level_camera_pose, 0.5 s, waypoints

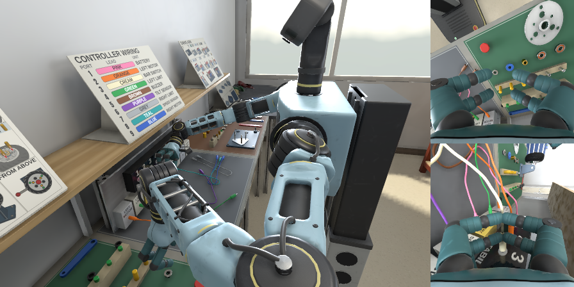R -232 516 816, -25 42 -87, -12 -91 -41, 0, tips 19 -5 109, 19 6 108, -19 7 109, -19 -7 109. L -120 488 389, 0 100 0, -64 0 -77, 26, tips 19 21 109, 19 -21 109, -19 -21 109, -19 21 109. Base. Camera 660, -2 44 90, 100 4 0
R442629454475542413488409459000t500500500i500500500m500500500r500500500 L470622347500600500436500423026t500500500i500500500m500500500r500500500 B500500500

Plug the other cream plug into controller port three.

R438629455474543413488409459000t500510492i500486488m500485486r500516486 L470622347500600500436500423027i500500499
